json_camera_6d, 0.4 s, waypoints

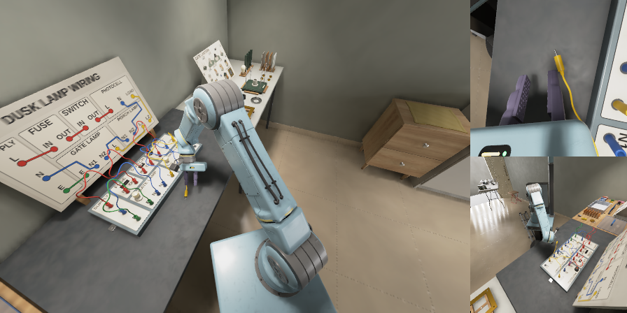R -200 109 709, -2 99 17, -100 -3 3, 27. Base. Camera 678, 0 -65 -76
{"arm": {"position": [-0.200, 0.109, 0.709], "rotation": [-0.031, 0.166, -0.986, -0.999, -0.029, 0.027], "gripper": 0.027}, "base": [0.000, 0.000, 0.000]}

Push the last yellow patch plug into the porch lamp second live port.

{"arm": {"position": [-0.230, 0.136, 0.712], "rotation": [0.059, 0.197, -0.979, -0.997, 0.062, -0.048], "gripper": 0.027}, "base": [0.000, 0.000, 0.000]}
